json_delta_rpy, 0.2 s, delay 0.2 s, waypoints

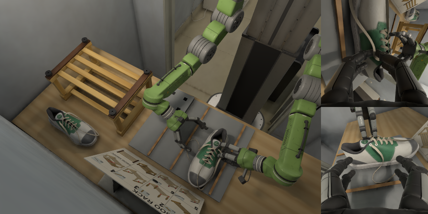R 510 -62 91, -1 85 -53, 98 -9 -17, 101, tips 18 -58 147, 18 58 147, -18 60 147, -18 -58 147. L 507 65 90, 0 -80 -59, 14 -59 80, 0, tips 19 5 145, 18 -7 145, -18 -25 146, -18 27 147. Base. Camera 878 60 1024, -38 -31 -87, -57 82 -4

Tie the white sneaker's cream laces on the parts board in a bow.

{"right": {"position": {"x": 5.3, "y": 6.8, "z": 2.6}, "rotation": {"roll": 1.7, "pitch": -1.8, "yaw": 0.5}, "grip": 0.69, "thumb": {"thumb_x": 0.0, "thumb_y": 4.0, "thumb_z": 0.0}, "index": {"index_x": 0.0, "index_y": -12.0, "index_z": 0.0}, "middle": {"middle_x": 0.0, "middle_y": -11.0, "middle_z": 0.0}, "ring": {"ring_x": 0.0, "ring_y": 12.0, "ring_z": 0.0}}, "left": {"position": {"x": 0.1, "y": 0.1, "z": -0.4}, "rotation": {"roll": 0.0, "pitch": -0.8, "yaw": -0.5}, "thumb": {"thumb_x": 0.0, "thumb_y": -2.3, "thumb_z": -1.2}, "index": {"index_x": 0.0, "index_y": 1.9, "index_z": -1.3}, "middle": {"middle_x": 0.0, "middle_y": 0.6, "middle_z": -0.2}, "ring": {"ring_x": 0.0, "ring_y": -2.7, "ring_z": -0.5}}, "base": {"forward": -0.2, "left": 0.3, "turn_left": 0.0}}
